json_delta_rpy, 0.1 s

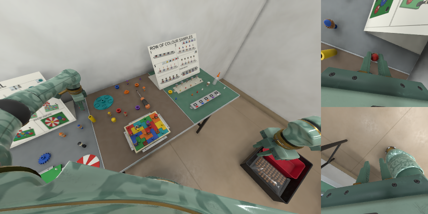R 347 -400 79, 0 0 -100, -99 -16 0, 26. L 438 583 39, -23 17 -96, 61 79 -1, 18. Base. Camera 132 14 584, 59 11 -80, 19 -98 0

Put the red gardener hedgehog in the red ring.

{"left": {"position": {"x": -2.7, "y": -9.9, "z": 16.4}, "rotation": {"roll": 0.1, "pitch": -0.1, "yaw": -2.5}, "grip": 0.00}}
